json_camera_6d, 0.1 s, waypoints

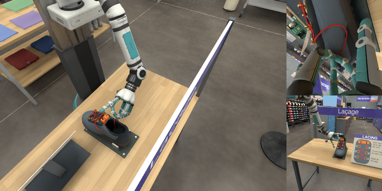R -135 108 803, -43 90 -10, 87 38 -32, 0, tips 0 -5 135, 98 -32 141, 6 4 137, -6 5 138, -101 -32 139. Base. Camera 849, 0 -61 -80
{"arm": {"position": [-0.135, 0.108, 0.803], "rotation": [0.249, 0.220, 0.943, 0.868, 0.381, -0.318], "gripper": 0.000, "thumb": [0.000, -0.005, 0.135], "index": [0.098, -0.032, 0.141], "middle": [0.006, 0.004, 0.137], "ring": [-0.006, 0.005, 0.138], "little": [-0.101, -0.032, 0.139]}, "base": [0.000, 0.000, 0.000]}

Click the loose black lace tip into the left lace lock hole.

{"arm": {"position": [-0.129, 0.095, 0.798], "rotation": [0.248, 0.215, 0.945, 0.869, 0.381, -0.315], "gripper": 0.000, "thumb": [0.000, 0.001, 0.130], "index": [0.103, -0.033, 0.138], "middle": [0.000, 0.000, 0.133], "ring": [0.000, 0.000, 0.132], "little": [-0.096, -0.031, 0.142]}, "base": [0.000, 0.000, 0.001]}
